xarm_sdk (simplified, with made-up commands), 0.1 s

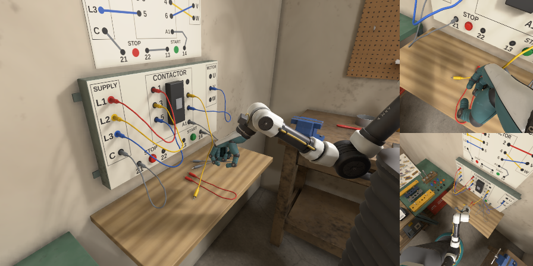R 535 -234 127, 6 41 -91, 90 -41 -12, 11, tips 17 28 107, 17 65 107, 7 43 74, -10 40 66, -21 39 59. Base. Camera 539 414 549, 11 -91 -41, -99 -11 -2
arm.set_servo_cartesian([534.5, -234.4, 126.8, -172.3, -23.5, 62.5])
arm.set_gripper_position(97)
arm.move_thumb(17.2, 28.4, 106.9)
arm.move_index(17.5, 65.5, 107.3)
arm.move_middle(6.7, 43.2, 74.4)
arm.move_ring(-9.8, 40.4, 65.9)
arm.move_little(-21.3, 39.2, 59.3)
base.move(0.0, 0.0, 0.0)

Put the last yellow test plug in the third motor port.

arm.set_servo_cartesian([551.1, -227.5, 83.7, -177.7, -19.6, 71.5])
arm.set_gripper_position(96)
arm.move_thumb(17.7, 28.1, 107.0)
arm.move_index(17.1, 64.9, 107.6)
arm.move_middle(6.6, 43.3, 74.6)
arm.move_ring(-9.8, 40.5, 65.5)
arm.move_little(-21.2, 39.2, 59.3)
base.move(-0.1, -0.1, 0.0)
